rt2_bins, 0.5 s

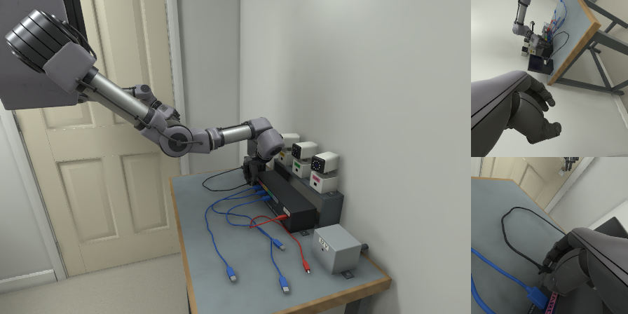R 596 -174 54, 5 3 -100, 5 100 3, 13, tips 18 34 124, 22 63 126, 5 61 125, -12 43 56, -28 40 51. L 485 425 151, 58 0 -81, -19 97 -13, 29, tips 15 -25 124, 22 -69 125, 5 -69 125, -11 -40 66, -27 -38 59. Base. Camera 98 -920 514, 46 81 -37, 87 -49 0

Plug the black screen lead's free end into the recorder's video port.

0 130 127 127 128 127 132 255 128 128 128 128 128 128 128 128 128 128 128 128 128 128 128 128 128 128 128 128 128 177 128 128 128 128 128 128 128 128 128 128 128 128 128 128 128 128 128 128
